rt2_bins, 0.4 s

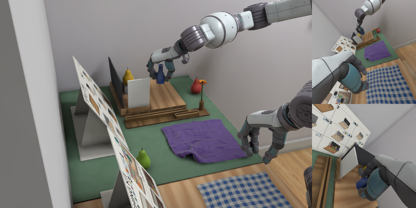R 810 -243 159, 8 -27 -96, 97 -20 13, 35, tips 21 28 153, 30 83 154, 6 83 154. L 487 352 236, 0 0 -100, -64 77 0, 23, tips 22 -36 154, 30 -80 155, 6 -80 154. Base. Camera 706 1078 807, 8 -85 -51, -100 -10 1

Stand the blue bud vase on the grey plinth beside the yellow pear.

0 172 69 119 129 128 134 212 128 128 128 128 128 128 128 128 128 128 128 128 128 128 128 205 128 128 128 128 128 128 128 128 128 128 128 128
